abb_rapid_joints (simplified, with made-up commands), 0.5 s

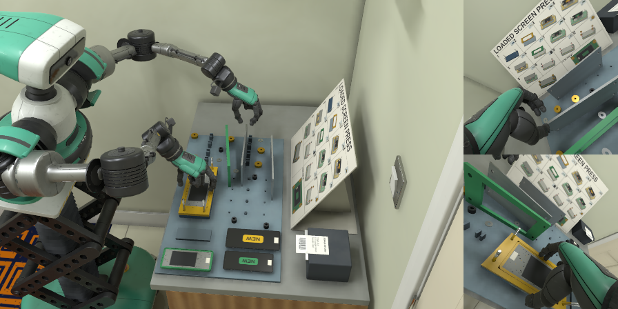R joints 111 10 -114 112 57 -77 111, 441 60 50, -2 -4 -100, 100 -2 -2, 81, tips 15 -1 124, 24 94 125, 6 95 125, -10 40 66, -21 39 60. L joints 78 67 -66 107 60 -68 42, 580 288 136, -1 0 -100, -100 0 1, 22, tips 15 -29 124, 23 -66 125, 6 -66 125, -10 -41 66, -21 -40 59. Torso joints 219. Base. Camera 680 -966 1080, -9 75 -66, 99 10 -2
T_ROB_R: MoveAbsJ [111.1,10.0,-114.1,111.9,57.1,-77.4,110.8], v10, fine, tool0;
T_ROB_R: g_MoveTo 80.5;
T_ROB_R: Set_thumb [15.1,-1.1,124.3];
T_ROB_R: Set_index [23.8,94.2,125.0];
T_ROB_R: Set_middle [6.3,94.5,125.3];
T_ROB_R: Set_ring [-10.0,40.4,66.3];
T_ROB_R: Set_little [-21.0,39.2,59.6];
T_ROB_L: MoveAbsJ [78.0,67.2,-65.6,107.5,59.8,-68.3,41.5], v10, fine, tool0;
T_ROB_L: g_MoveTo 22.2;
T_ROB_L: Set_thumb [14.6,-28.6,124.0];
T_ROB_L: Set_index [23.3,-65.9,125.3];
T_ROB_L: Set_middle [6.3,-65.7,125.0];
T_ROB_L: Set_ring [-10.2,-40.5,65.7];
T_ROB_L: Set_little [-21.4,-39.6,59.4];
Set_torso [219.4];
Set_base [0.0,0.0,0.0];

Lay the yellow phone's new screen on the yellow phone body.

T_ROB_R: MoveAbsJ [111.8,10.2,-113.8,111.6,56.5,-77.6,110.6], v30, fine, tool0;
T_ROB_R: g_MoveTo 80.4;
T_ROB_R: Set_thumb [15.2,-1.3,124.3];
T_ROB_R: Set_index [23.8,94.0,125.1];
T_ROB_R: Set_middle [6.8,94.5,124.7];
T_ROB_R: Set_ring [-10.1,40.4,65.7];
T_ROB_R: Set_little [-20.7,39.2,59.8];
T_ROB_L: g_MoveTo 22.5;
T_ROB_L: Set_thumb [14.6,-28.7,124.0];
T_ROB_L: Set_index [23.3,-66.1,125.1];
T_ROB_L: Set_middle [6.3,-65.9,125.0];
T_ROB_L: Set_ring [-10.3,-40.6,65.2];
T_ROB_L: Set_little [-21.8,-39.7,58.9];
